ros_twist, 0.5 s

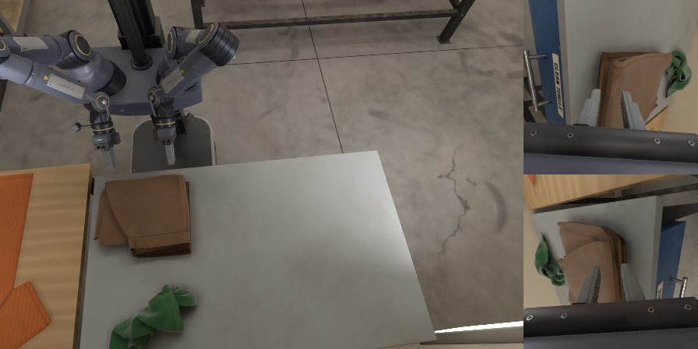R 431 -94 892, 70 2 -72, -72 -1 -70, 28. L 428 114 894, 70 1 -72, 72 1 70, 28. Base. Camera 1058 318 1998, -44 9 -89, 12 99 4

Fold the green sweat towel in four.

right_twist: {linear: {x: 0.001, y: -0.003, z: 0.014}, angular: {x: -0.02, y: 0.09, z: 0.01}}
right_gripper: {position: 0.028}
left_twist: {linear: {x: 0.000, y: 0.000, z: 0.013}, angular: {x: 0.00, y: 0.09, z: 0.00}}
left_gripper: {position: 0.028}
cmd_vel: {linear: {x: 0.000, y: 0.000}, angular: {z: 0.000}}
